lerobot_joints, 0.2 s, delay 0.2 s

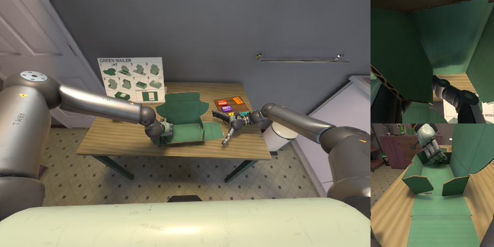R joints 58 50 -84 66 -48 61 104, 536 -196 859, -7 95 -30, 99 9 5, 126, tips 0 -102 125, 23 103 129, 0 103 129, -23 102 128. L joints 92 28 -124 113 -46 -44 65, 557 105 834, 58 -6 -81, 17 98 5, 0, tips 0 2 140, 23 -18 146, 0 -13 144, -23 -16 146. Torso joints 741. Base. Camera 128 -4 1459, 59 -2 -80, -3 -100 0
{"right_j1.pos": 58.4, "right_j2.pos": 50.0, "right_j3.pos": -84.2, "right_j4.pos": 66.0, "right_j5.pos": -47.7, "right_j6.pos": 61.0, "right_j7.pos": 103.8, "right_grip.pos": 100, "right_thumb_x.pos": 0.0, "right_thumb_y.pos": -102.4, "right_thumb_z.pos": 125.2, "right_index_x.pos": 23.0, "right_index_y.pos": 102.8, "right_index_z.pos": 128.5, "right_middle_x.pos": 0.0, "right_middle_y.pos": 102.6, "right_middle_z.pos": 128.5, "right_ring_x.pos": -23.0, "right_ring_y.pos": 102.4, "right_ring_z.pos": 128.5, "left_j1.pos": 92.3, "left_j2.pos": 27.6, "left_j3.pos": -124.2, "left_j4.pos": 112.6, "left_j5.pos": -46.4, "left_j6.pos": -44.4, "left_j7.pos": 65.2, "left_grip.pos": 0, "left_thumb_x.pos": 0.0, "left_thumb_y.pos": 1.9, "left_thumb_z.pos": 140.3, "left_index_x.pos": 23.0, "left_index_y.pos": -18.0, "left_index_z.pos": 146.4, "left_middle_x.pos": 0.0, "left_middle_y.pos": -12.5, "left_middle_z.pos": 143.6, "left_ring_x.pos": -23.0, "left_ring_y.pos": -16.1, "left_ring_z.pos": 146.3, "t1.pos": 740.9, "forward.pos": 0.0, "left.pos": 0.0, "turn_left.pos": 0.0}

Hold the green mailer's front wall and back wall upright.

{"right_j1.pos": 50.5, "right_j2.pos": 45.3, "right_j3.pos": -75.5, "right_j4.pos": 68.6, "right_j5.pos": -43.6, "right_j6.pos": 52.7, "right_j7.pos": 109.6, "right_grip.pos": 100, "right_thumb_x.pos": 0.0, "right_thumb_y.pos": -102.0, "right_thumb_z.pos": 125.1, "right_index_x.pos": 23.0, "right_index_y.pos": 102.7, "right_index_z.pos": 128.6, "right_middle_x.pos": 0.0, "right_middle_y.pos": 101.8, "right_middle_z.pos": 129.1, "right_ring_x.pos": -23.0, "right_ring_y.pos": 102.4, "right_ring_z.pos": 128.6, "left_j1.pos": 91.7, "left_j2.pos": 26.9, "left_j3.pos": -124.5, "left_j4.pos": 111.7, "left_j5.pos": -46.6, "left_j6.pos": -43.6, "left_j7.pos": 64.9, "left_grip.pos": 0, "left_thumb_x.pos": 0.0, "left_thumb_y.pos": -14.8, "left_thumb_z.pos": 129.5, "left_index_x.pos": 23.0, "left_index_y.pos": -9.1, "left_index_z.pos": 144.4, "left_middle_x.pos": 0.0, "left_middle_y.pos": 6.7, "left_middle_z.pos": 134.5, "left_ring_x.pos": -23.0, "left_ring_y.pos": -16.0, "left_ring_z.pos": 146.4, "t1.pos": 740.5, "forward.pos": 0.0, "left.pos": 0.0, "turn_left.pos": 0.0}
